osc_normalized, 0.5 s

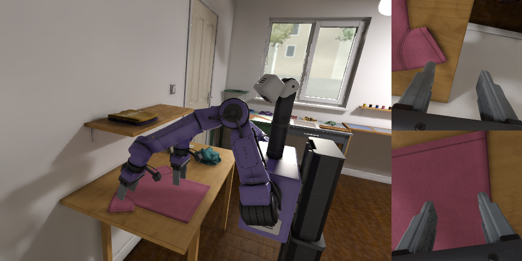R 416 69 155, 0 0 -100, 0 100 0, 54. L 555 253 153, 36 0 -93, 0 100 0, 55. Base. Camera 74 826 638, 34 -90 -29, -93 -37 7

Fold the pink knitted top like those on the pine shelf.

[-0.249, 0.195, -0.391, -0.004, -0.001, -0.002, 0.20, 0.397, -0.221, -0.363, 0.001, -0.142, 0.002, 0.11, 0.000, 0.000, 0.000]
